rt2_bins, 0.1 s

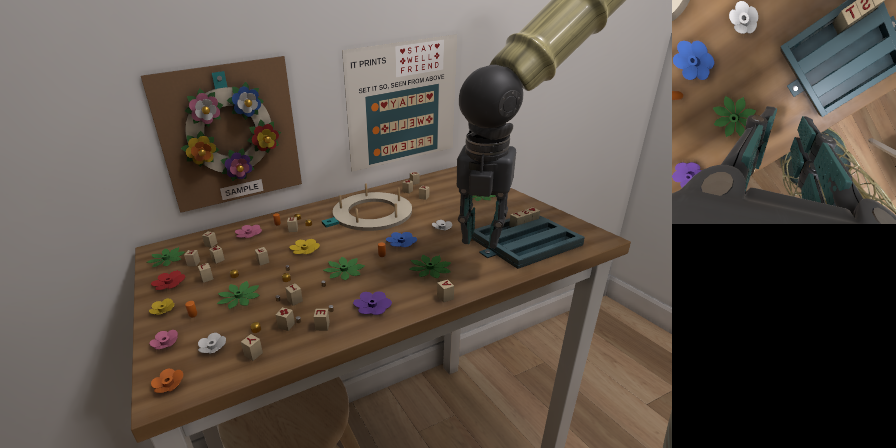R 549 -138 865, 5 -9 -99, -86 -52 0, 31. Base. Camera 123 391 1235, 77 -44 -46, -53 -84 -9

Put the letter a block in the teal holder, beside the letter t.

0 122 145 127 131 130 156 184 128 128 128
